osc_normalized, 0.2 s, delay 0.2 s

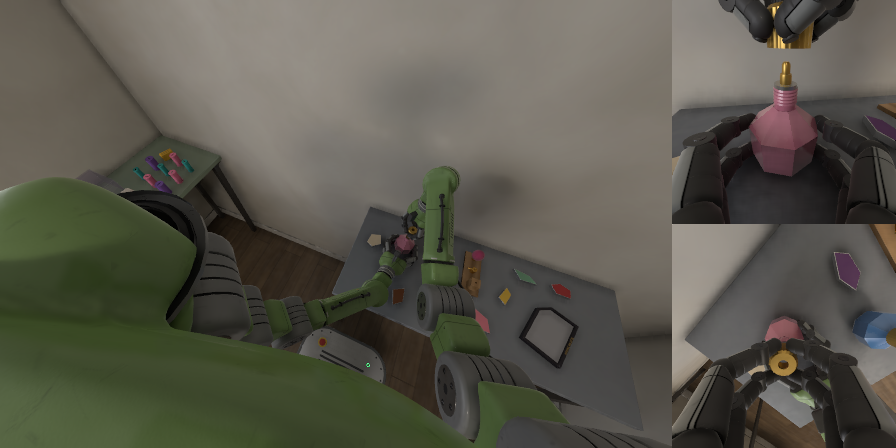R 563 -62 134, 0 0 -100, -66 -75 0, 4, tips 19 -10 145, 18 10 145, -18 9 145, -18 -10 145. L 558 -60 31, 95 -20 -22, -21 -98 1, 61, tips 18 39 146, 18 -37 146, -18 -39 146, -18 38 146. Base. Camera 96 27 822, 48 21 -85, 40 -92 0

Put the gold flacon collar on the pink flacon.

[-0.005, 0.005, -0.071, -0.012, -0.004, 0.014, 1.00, 0.000, 0.000, 0.000, 0.000, 0.000, 0.000, 0.000, 0.000, 0.000, 0.000, 0.000, 0.000, 0.000, 0.000, 0.000, 0.000, 0.000, 0.000, 0.27, 0.000, 0.000, 0.000, 0.000, 0.000, 0.000, 0.000, 0.000, 0.000, 0.000, 0.000, 0.000, 0.000, 0.000, 0.000]
